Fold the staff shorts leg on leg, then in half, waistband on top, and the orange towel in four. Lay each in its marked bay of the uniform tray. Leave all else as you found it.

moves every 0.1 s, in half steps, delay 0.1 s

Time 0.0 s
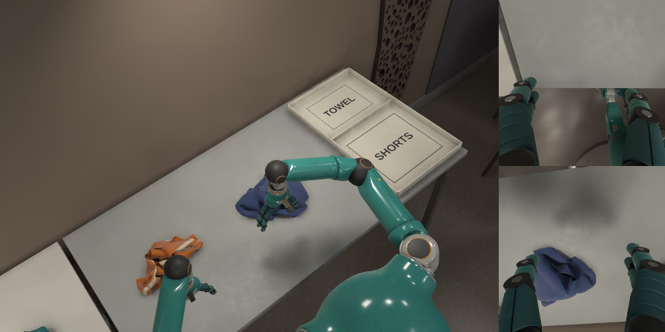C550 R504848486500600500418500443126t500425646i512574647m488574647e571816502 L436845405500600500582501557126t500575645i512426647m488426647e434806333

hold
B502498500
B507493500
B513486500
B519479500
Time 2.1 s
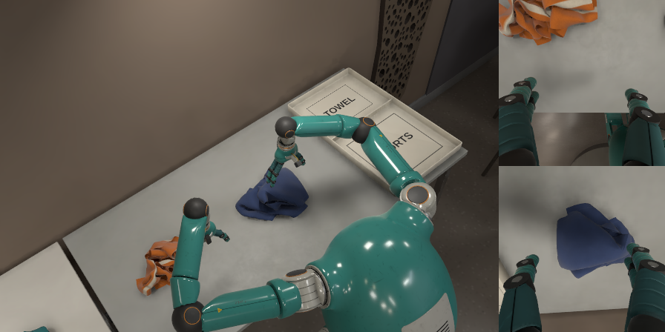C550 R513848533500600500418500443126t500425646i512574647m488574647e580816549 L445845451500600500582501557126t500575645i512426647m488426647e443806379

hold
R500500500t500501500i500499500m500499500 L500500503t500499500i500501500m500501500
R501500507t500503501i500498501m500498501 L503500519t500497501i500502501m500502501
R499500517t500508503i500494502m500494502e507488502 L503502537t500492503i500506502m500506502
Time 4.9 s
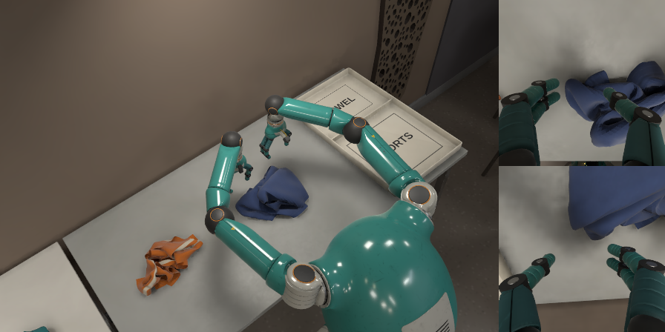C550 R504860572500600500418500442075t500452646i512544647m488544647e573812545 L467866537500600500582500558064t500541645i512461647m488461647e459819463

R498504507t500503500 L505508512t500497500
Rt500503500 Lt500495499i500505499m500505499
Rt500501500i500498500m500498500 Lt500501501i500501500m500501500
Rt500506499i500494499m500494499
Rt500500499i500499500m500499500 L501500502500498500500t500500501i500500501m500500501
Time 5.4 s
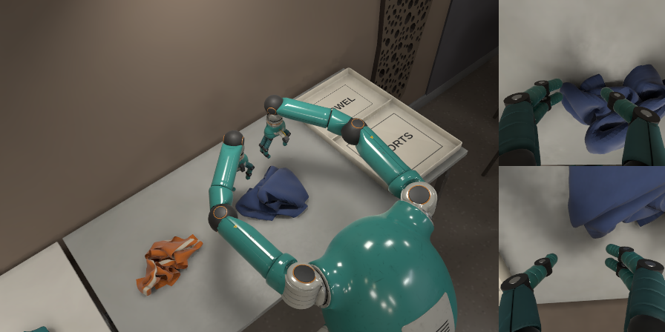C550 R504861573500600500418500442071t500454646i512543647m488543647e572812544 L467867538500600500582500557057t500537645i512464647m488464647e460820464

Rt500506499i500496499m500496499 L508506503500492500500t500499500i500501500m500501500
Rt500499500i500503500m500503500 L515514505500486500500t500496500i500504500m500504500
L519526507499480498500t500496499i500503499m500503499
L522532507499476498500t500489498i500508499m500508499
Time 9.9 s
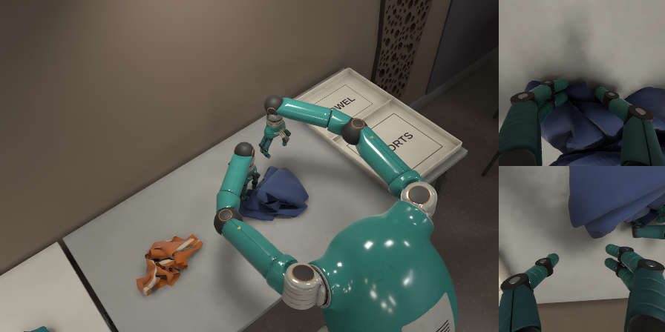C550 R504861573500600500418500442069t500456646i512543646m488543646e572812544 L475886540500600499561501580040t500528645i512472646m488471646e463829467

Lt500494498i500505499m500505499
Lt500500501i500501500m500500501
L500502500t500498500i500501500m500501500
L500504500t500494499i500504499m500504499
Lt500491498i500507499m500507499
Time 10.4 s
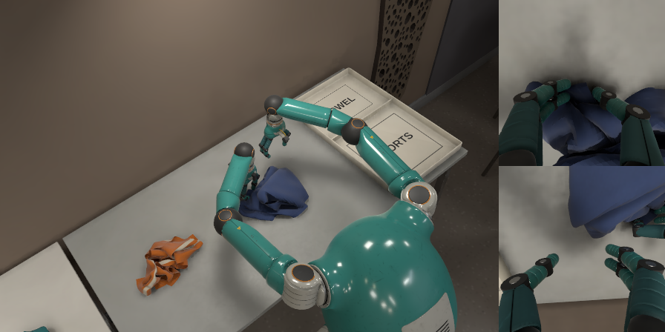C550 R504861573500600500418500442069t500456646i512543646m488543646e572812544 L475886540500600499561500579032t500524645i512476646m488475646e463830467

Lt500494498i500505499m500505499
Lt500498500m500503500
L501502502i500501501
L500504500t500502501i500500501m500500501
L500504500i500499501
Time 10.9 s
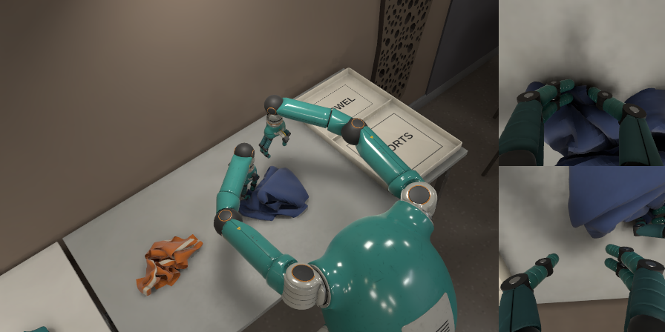C550 R504861573500600500418500442069t500456646i512543646m488543646e572812544 L475887540500600499561500579022t500519644i512481646m488479645e463830467

hold
Lt500501501
L500504500t500501501m500499501
hold
Lt500501500
L500506500m500500501
Lt500494498i500503499m500503499
L500504500t500487496i500509498m500508498
Lt500481492i500514495m500513496
Lt500479490i500517494m500517495
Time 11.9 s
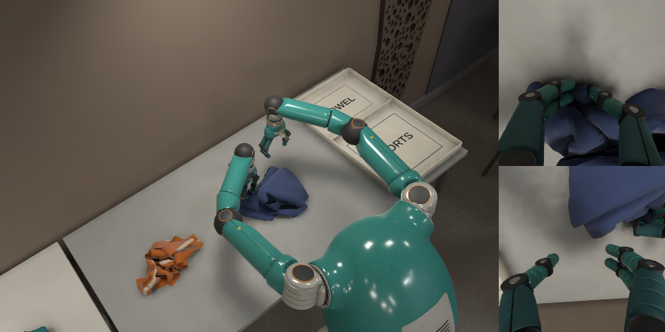C550 R504861573500600500418500442069t500456646i512543646m488543646e572812544 L475887540500600499561501580013t500513643i512485645m488482645e463830467

Lt500484492i500514495m500515495
L500502500t500491496i500509497m500510497
L500504500t500494499i500507499m500506499
Lt500496500i500504499m500504500
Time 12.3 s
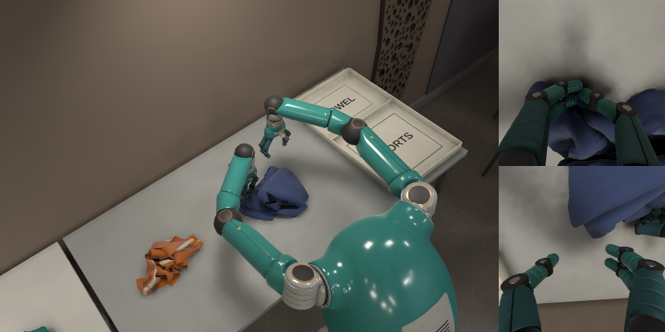C550 R504860573500600500418500442069t500456646i512543646m488543646e572812544 L475887540500600500561500580000t500504641i512492644m488490644e463830467

Lt500498501i500503500m500502500
Lt500500501i500502500m500501500
L500506500t500502502i500500501m500499501
Lt500499500i500503499m500502500
Lt500497500
Lt500492496i500507497m500507498
L500504500t500484491i500513494m500513495
Lt500481489i500516492m500516493
hold
hold
Li500516493
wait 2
R496506498500498500500t500501500i500499500m500499500 L493502501t500482489
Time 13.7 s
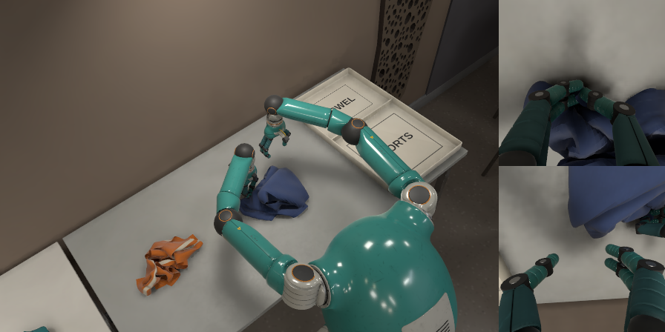C550 R504861573500600500418500442069t500456646i512543646m488543646e572812544 L475887540500600500561500579000t500504642i512494645m488492644e463830467

R492514497500494500500 L486498502m500516493
R485522495500492500500t500505500i500496500m500496500 L479492503
R483524493500490500500t500503500 L474488504
R484522490500490500500t500505500i500496500m500496500 L473486503500502500500i500516492
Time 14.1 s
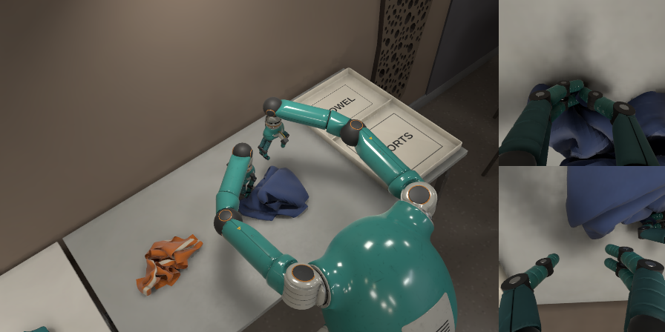C550 R501865572500600500422500438063t500460646i512540646m488540646e570814543 L471885541500600499561500580000t500504642i512494645m488492644e463829467

R485522489500492500500t500510499i500492500m500492500 L470488500501504502500
R486520491500494500500t500502500i500498500m500498500 L469488498501506502500
R486518491500494500500t500505500i500495500m500495500 L469490498500508500500
R489516491500494500500t500497500i500501500m500501500 L470490497500508500500
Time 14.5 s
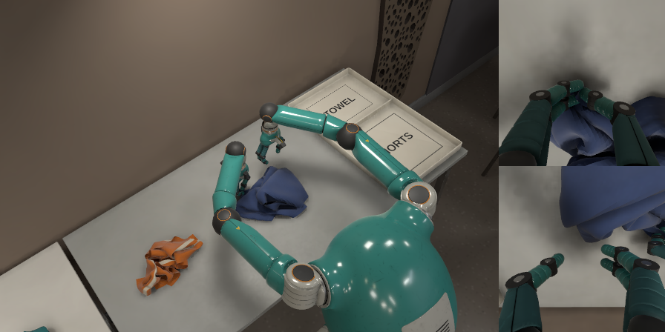C550 R499868570500600500425500434053t500465645i512535646m488535646e567817541 L465883541500600500563500577000t500504642i512494645m488493644e462827466

R491516492500496500500t500498500 L471492494500506500500
R492512494500496500500 L475494493500506500500
R495508494 L478496493501506502500
R496506495500498500500 L482498495
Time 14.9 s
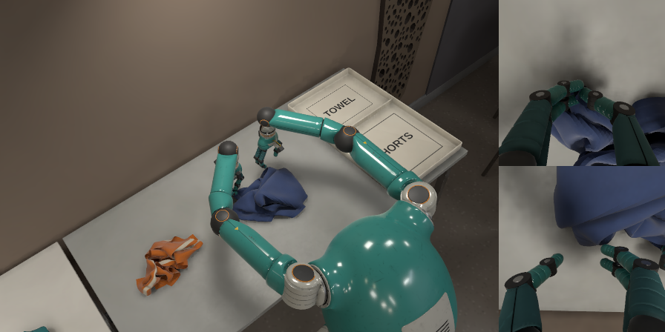C550 R497871568500600500427500431055t500463645i512536646m488536646e566818541 L460882539500600500567500574000t500504642i512494645m488493644e460826464

R497504497500498500500 L489500496500502500500
R499502498 L495500497
hold
hold
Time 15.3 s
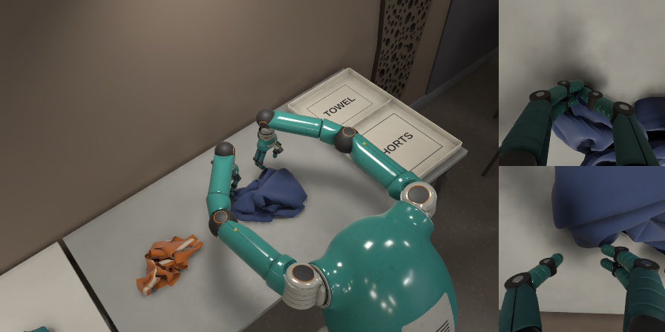C550 R496872567500600500428500431056t500463645i512536646m488536646e565818540 L458881538500600500568500573000t500504642i512494645m488493644e459826464

hold
R497510497t500501500i500499500m500499500
R495520494t500501500i500499500m500499500
R495530494t500504500i500497500m500497500
R495536494t500501500i500499500m500499500
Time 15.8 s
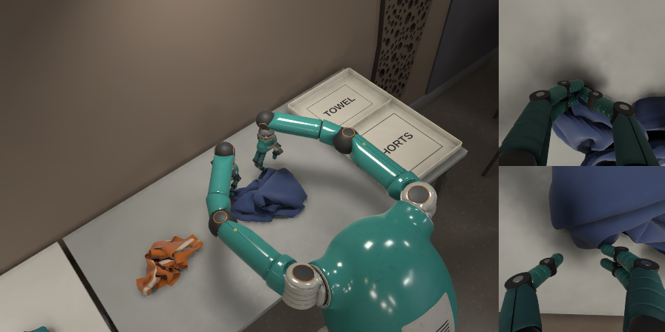C550 R496875567500600500428500431055t500464645i512535646m488535646e565821540 L458881538500600500568500573000t500504642i512494645m488493644e459826464

R498536494t500505500i500497500m500496500
R499530496t500499500i500499500m500499500
R502522499t500499500i500500501
R500516497t500498500i500501500m500501500
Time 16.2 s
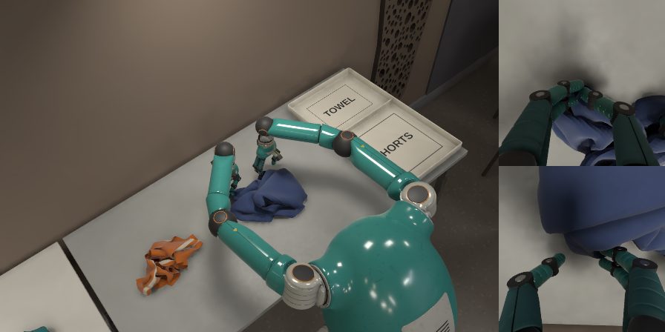C550 R495882566500600500428500431050t500466645i512533647m488533647e565824540 L458881538500600500568500573000t500504642i512494645m488493644e459826464

R500508500
R500504500
Rm500501500
hold
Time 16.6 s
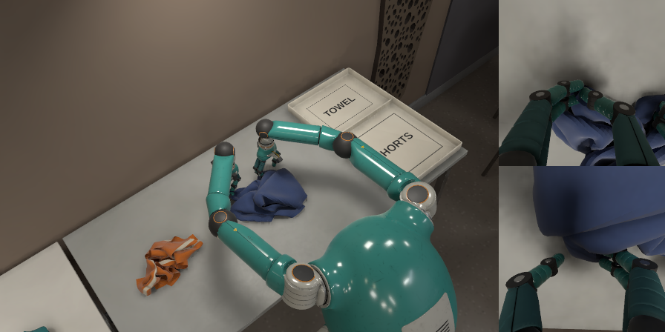C550 R495883566500600500428500431052t500465645i512534646m488534646e565825540 L458881538500600500568500573000t500504642i512494645m488493644e459826464

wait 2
R500502500
R500506500
R500510500
R500510500
R500508500
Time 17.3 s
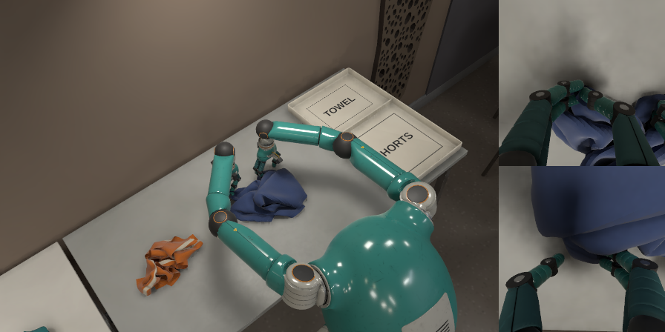C550 R495885566500600500428500431052t500465645i512534646m488534646e565826540 L458881538500600500568500573000t500504642i512494645m488493644e459826464

R500508500
R500508500
R498508501
R498508501
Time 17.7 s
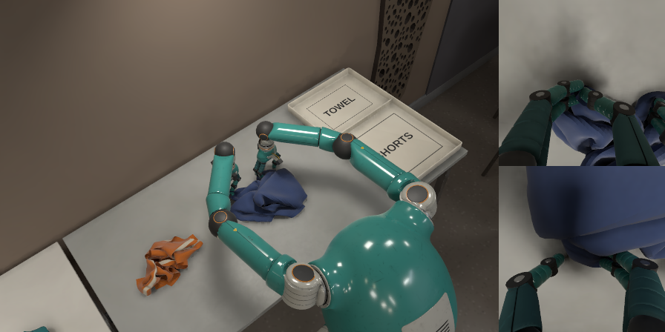C550 R495886566500600500428500431052t500465645i512534646m488534646e565827540 L458881538500600500568500573000t500504642i512494645m488493644e459826464

R500510500
R500510500
R500510500
R500500500i500500501
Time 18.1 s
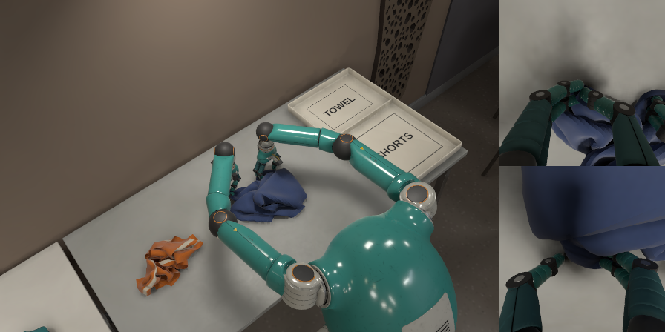C550 R495888566500600500428500431052t500465645i512534646m488534646e565827540 L458881538500600500568500573000t500504642i512494645m488493644e459826464

hold
hold
hold
hold
hold
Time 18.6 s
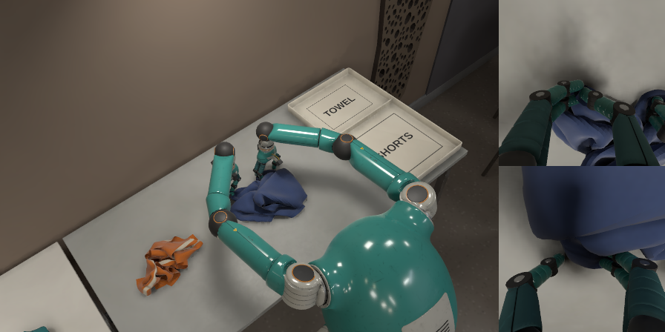C550 R495887566500600500428500431052t500465645i512534647m488534646e565827540 L458881538500600500568500573000t500504642i512494645m488493644e459826464

hold
R501504502
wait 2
Rt500501500i500499500m500499500
Rt500508499i500494499m500494499
R500504500t500501500i500499500m500499500
Rt500509498i500493499m500493499
R500504503t500499501i500499501m500499501
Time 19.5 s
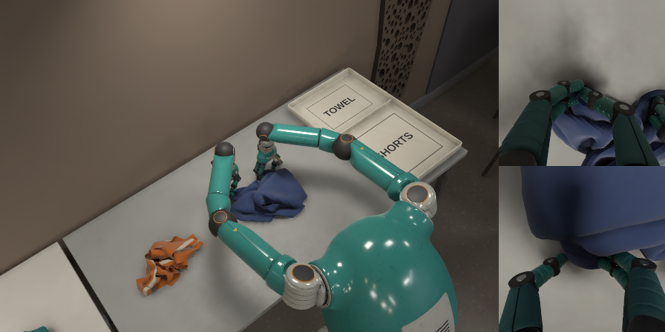C550 R495887565500600500428500431045t500469645i512531646m488531646e565827540 L458881538500600500568500573000t500504642i512494645m488493644e459826464

Rt500502500i500499500m500499500
R500504500t500504500i500497500m500497500
R500506500t500505499
Rt500508498i500494499m500494499
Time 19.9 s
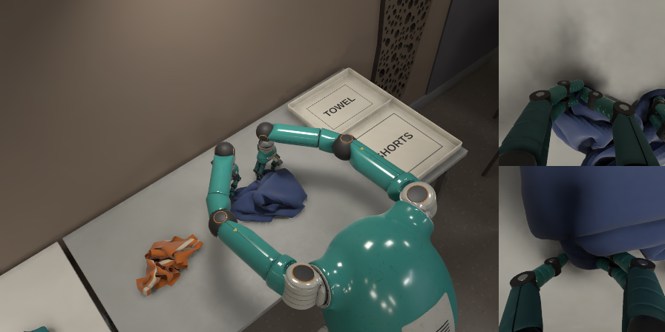C550 R495888565500600500428500431038t500473645i512529646m488528646e565827540 L458881538500600500568500573000t500504642i512494645m488493644e459826464

Rt500512497i500489499m500490498
Rt500519494i500484497m500485496
Rt500521492i500481496m500482495
R501506502t500515494
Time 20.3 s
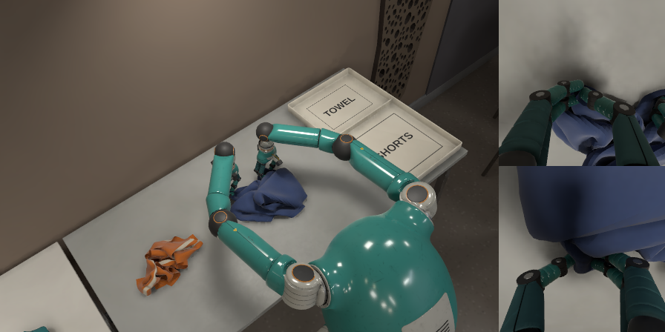C550 R495888566500600500428500431009t500490640i512516644m488515643e565827540 L458881538500600500568500573000t500504642i512494645m488493644e459826464

Rt500505500i500492499m500493500
Rt500499503i500498501m500499502
R501504502t500496504i500501502m500502502
R501506502t500496503m500502502
Ri500501502
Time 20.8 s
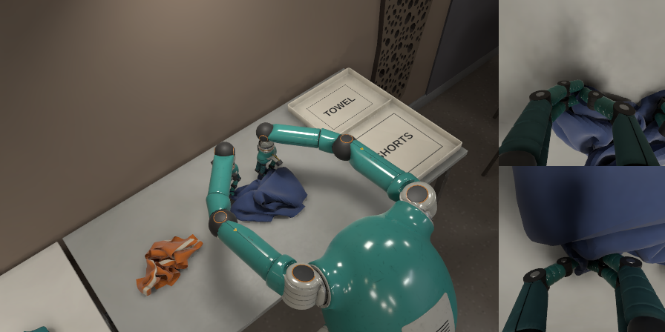C550 R495888566500600500428500431007t500489643i512513644m488513645e565827540 L458881538500600500568500573000t500504642i512494645m488493644e459826464

Rt500498501m500501501
Rt500496502i500503502m500502501
Rt500493502i500505502m500505501
R500506500t500492502i500507502
Rt500494501m500505501
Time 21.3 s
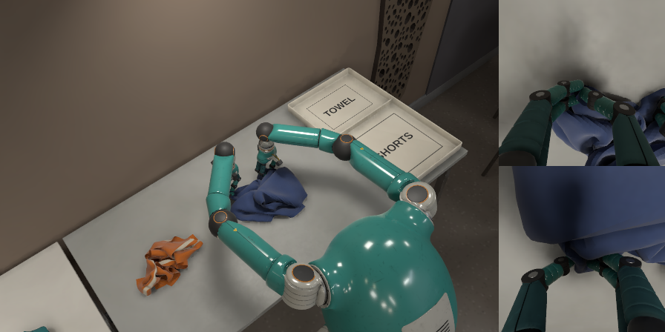C550 R495888566500600500428500431015t500482645i512514645m488516646e565827540 L458881538500600500568500573000t500504642i512494645m488493644e459826464

Rt500496501i500508503m500504501
Rt500501500i500504502m500501500
R500504500t500510497i500498500m500494498
Rt500517493i500492498m500488496
Rt500520491i500489496m500485495
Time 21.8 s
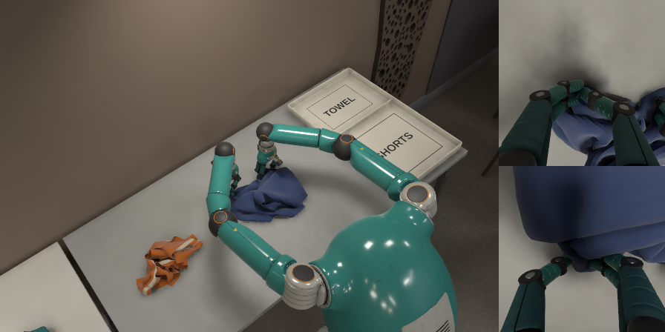C550 R495888566500600500428500431010t500487644i512513644m488514645e565827540 L458881538500600500568500573000t500504642i512494645m488493644e459826464

R500506500t500520490i500485495m500484494
Rt500517491i500485494m500486494
Rt500516492i500486495m500487495
Rt500515492
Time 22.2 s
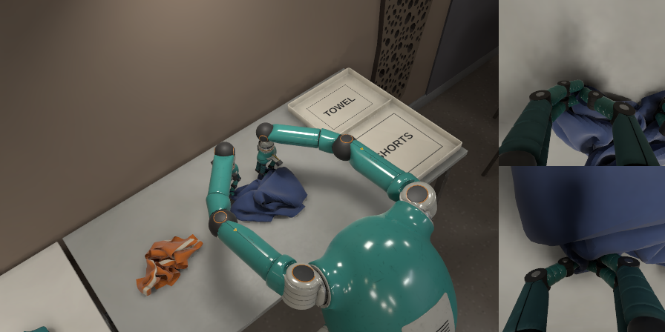C550 R495888565500600500428500431000t500493642i512509644m488508644e565827540 L458881538500600500568500573000t500504642i512494645m488493644e459826464

Rt500516492i500486495m500487495
R501506502t500517491i500485494m500486494
hold
hold
Ri500484494m500486494
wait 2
Rt500518490i500484493m500485493
hold
R503502503 L498496501
R502490506503500500500 L498486501501502502500
R504474507505502503500 L497474503503502503500
R507456508504502505500 L495464504504502505500
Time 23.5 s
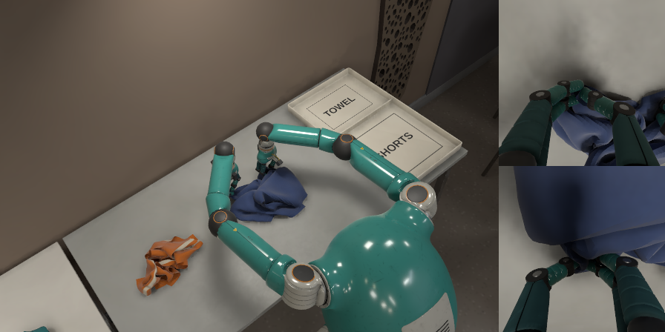C550 R495886566500600501428500431000t500493642i512509644m488508644e567826541 L457879539499600501569500572000t500504642i512494645m488493644e459825463

R507446508504502505500 L497458503504504505500
R508444506504502505500 L496456501504504505500
R507444505504502505500i500484493 L494456500504504505500
R507444505505502503500 L496456498504502505500
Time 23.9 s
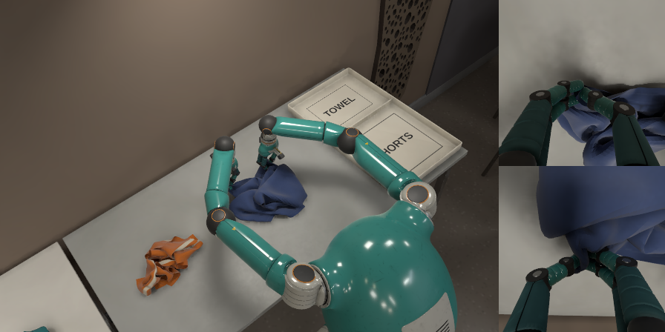C550 R497875568496600504426500432000t500493642i512509644m488508644e571821544 L456870539496600504571500571000t500504642i512494645m488493644e458820462

R507446505507502505500 L499452498505504506500
R508446503507502508500t500519490m500485493 L499452498507504505500
R508444503508502506500e522468510 L499452498508502506500
R508446501508502506500e521466508 L500452497509502508500
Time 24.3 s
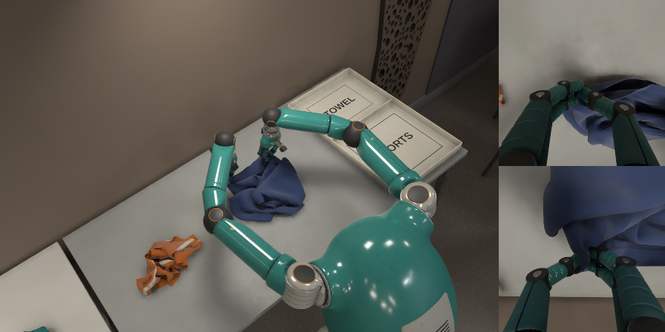C550 R498863569491599510425500433000t500494642i512509645m488508644e575815546 L456860539492599509572500569000t500504642i512495645m488493644e456815460

R509446498509502508500t500519489i500483492m500484493 L499450493509504508500
R510444499509502508500 L501448492509504508500
R511446498509502508500 L502450490508504509500
R510446496509502508500m500483492 L503450492508504509500
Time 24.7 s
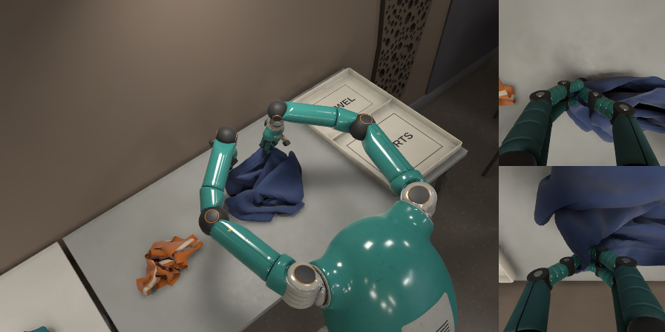C550 R500851569486598517424501435000t500494642i512509645m488508645e581809548 L456849537486598516574499567000t500504642i512495644m488493644e454810456

R512446495509502508500 L503448492511502509500
R512446495509502508500 L504450489511502509500
R513446494509502508500 L504448489509504508500
R512446492511502509500 L504448489509504508500
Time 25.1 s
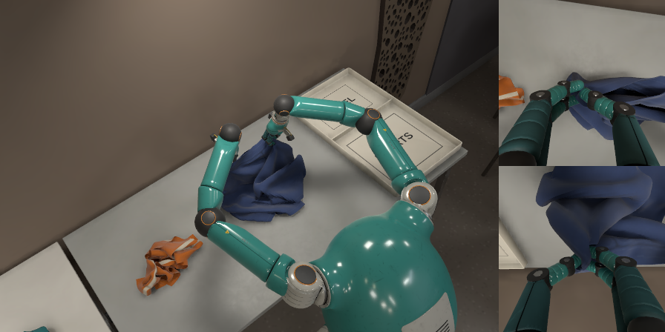C550 R503838568480595526423501436000t500494642i512509645m488508645e586804549 L456836535479595525576500565000t500504642i512495644m488493644e452805452

R512446492511502509500 L505448488509504508500
R512448492509502508500e520470498 L505448488509504508500
R511448491509502508500 L505448488509502508500
R511446491509502508500 L506448489511502509500
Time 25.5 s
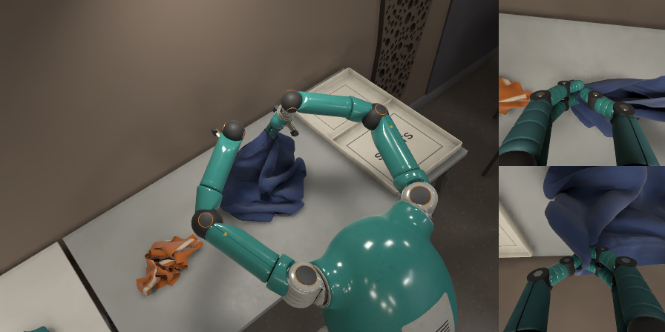C550 R505827566475591532422501437000t500494642i512508645m488508645e590798549 L457826533475592532577499563000t500504642i512495644m488493644e451800448

R512448492509502508500 L506448489511504509500
R511446491509502508500 L506448489509504508500
R509446492511502509500 L506446489509502508500
R508446491511502509500 L508448491511500509500
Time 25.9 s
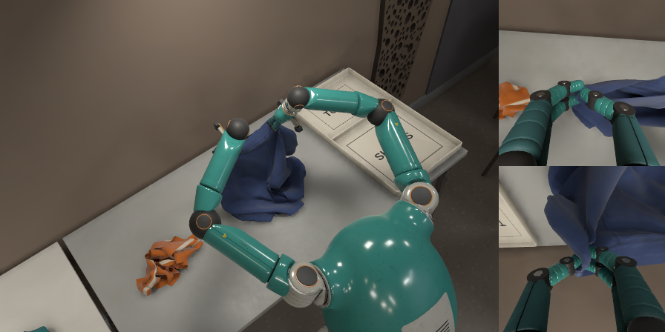C550 R507816564470587539421501438000t500494642i512508645m488508645e593793548 L459815531470587539579500561000t500504642i512495644m488493644e450795445

R511448491509502508500 L508448491511500509500
R511446488511502506500 L508448488511502509500t500481489
R511446488512502508500 L507446486511502509500
R511446488511502509500e515476492 L508448485511502509500
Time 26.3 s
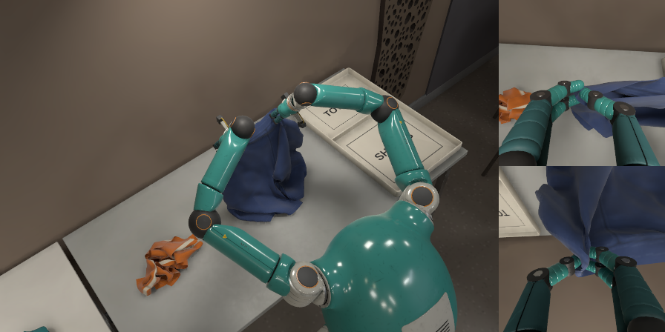C550 R509804562465581547421501439000t500494642i512508645m488508645e595789547 L460803529464581546579500561000t500504642i512495644m488493644e451791442

R511448488511502509500e516474491 L511448488512502508500m500515493
R512448487512502508500 L511448488511502506500
R512448487511502506500 L509446486509502508500
R512448487509502508500 L508448485511502509500
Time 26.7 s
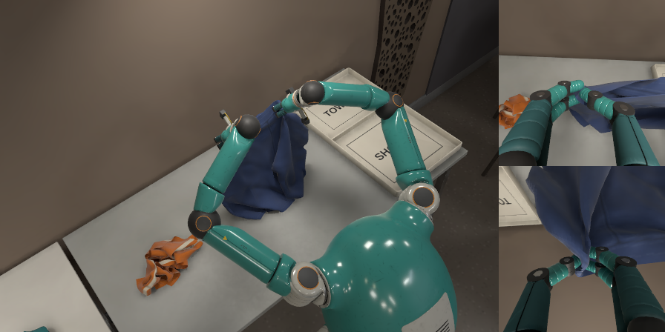C550 R511793560460574554420501440000t500494642i512508645m488508645e598783545 L462792526461575553580499560000t500504642i512495644m488493644e452787440

R511448485511502509500 L508448485511500509500
R511448485512502508500 L511448485511500509500
R512448487511502506500 L511448485512502508500
R512450487509502508500 L511448485511502506500
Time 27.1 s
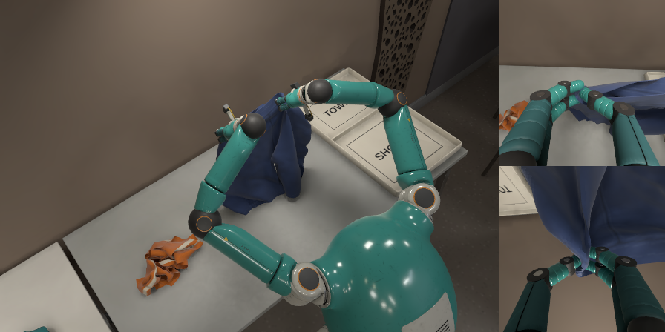C550 R513781557457567560419501441000t500494642i512508645m488508645e599779543 L464780523456567560581500559000t500504642i512495644m488493644e453782438

R511452485511500509500 L511450485509502508500
R509458486509500508500 L509458486509502508500
R509466489507502505500 L506466489508500506500
R506474492505502503500 L503474492505500503500
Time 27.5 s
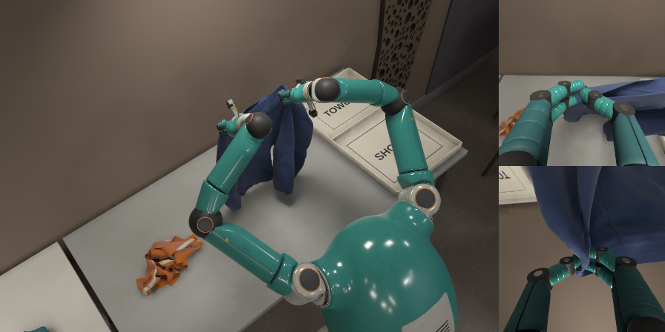C550 R516771554453560565419500442000t500494642i512508645m488508645e600776541 L466770520454560565582500558000t500504642i512495644m488493644e454779436

R503482495 L503482495503500503500
R503492497503500500500
R502498499
L500500500
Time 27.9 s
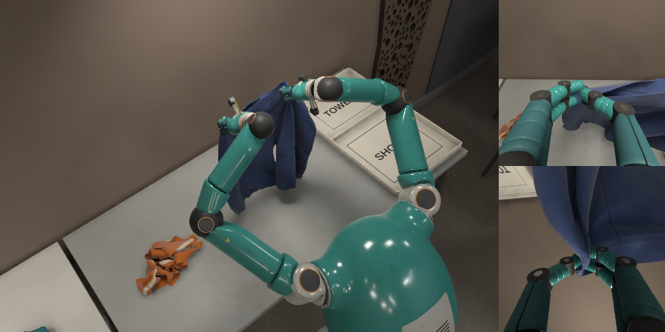C550 R516768553453558567418501442000t500494642i512508645m488508645e600775541 L467767519453558566581500558000t500504642i512495644m488493644e455778436

hold
hold
hold
hold
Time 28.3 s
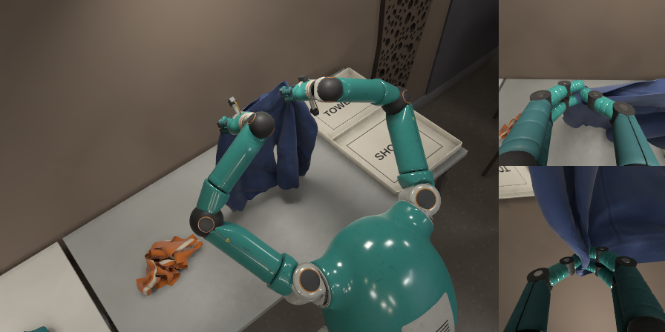C550 R516768553453558567418501442000t500494642i512508645m488508645e600775541 L467767519453559566581500558000t500504642i512495644m488493644e455778436

hold
hold
hold
hold
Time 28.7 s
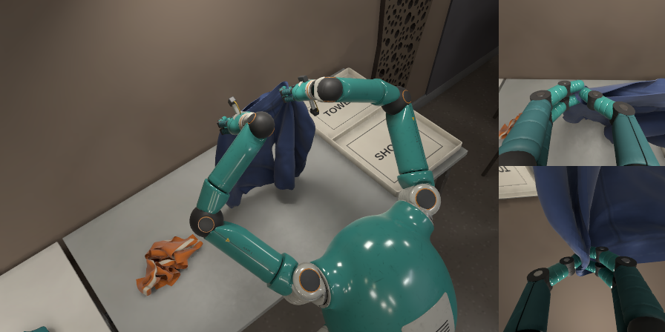C550 R516768553453558567418501442000t500494642i512508645m488508645e600775541 L467767519453559566581500558000t500504642i512495644m488493644e455778436

hold
hold
hold
hold
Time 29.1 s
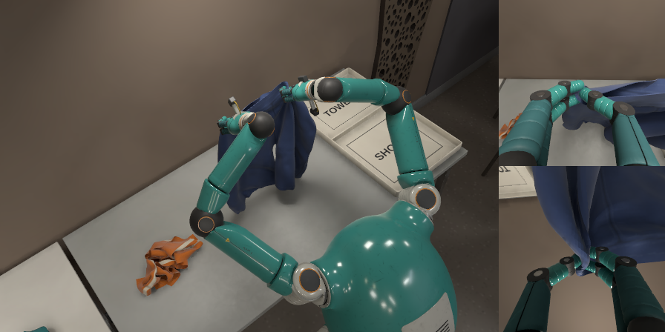C550 R516768553453558567418501442000t500494642i512508645m488508645e600775541 L467767519453559566581500558000t500504642i512495644m488493644e455778436

hold
hold
hold
hold
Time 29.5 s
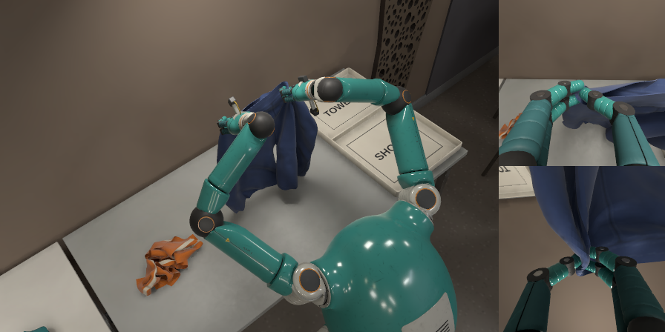C550 R516768553453558567418501442000t500494642i512508645m488508645e600775541 L467767519453559566581500558000t500504642i512495644m488493644e455778436

hold
hold
hold
hold
